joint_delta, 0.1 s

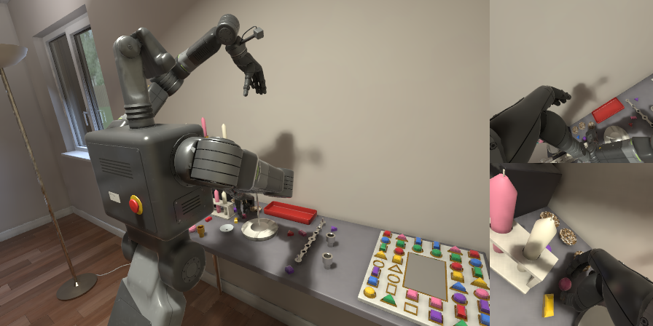R joints 62 1 -96 73 27 -67 81, 487 100 27, 0 0 -100, 99 13 0, 33, tips 15 23 124, 24 71 125, 6 71 125, -10 40 66, -21 39 60. L joints 128 4 -77 75 88 -103 72, 420 -64 591, 0 0 -100, -100 0 0, 96, tips 15 12 123, 21 -106 124, 4 -106 125, -13 -107 122, -28 -104 102. Torso joints 376. Base. Camera -361 -580 608, 76 58 -29, 58 -81 -9

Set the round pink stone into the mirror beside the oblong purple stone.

R492496497487492510502493t500504500i500496500m500495500r500500500l500500500 B500500500
